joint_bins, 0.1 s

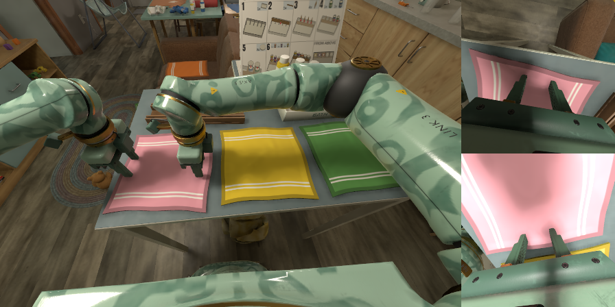R joints 99 2 -94 95 -125 104 -27, 414 65 19, -1 0 -100, 100 -5 -1, 45. L joints 78 59 -70 123 120 -118 9, 426 257 22, 1 -1 -100, 100 -4 1, 45. Torso joints 257. Base. Head -4 55. Camera 173 -5 410, 57 -4 -82, -7 -100 0

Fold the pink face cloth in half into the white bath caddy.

127 128 127 127 128 127 128 104 127 128 128 127 127 128 127 105 128 128 128 128 128 128
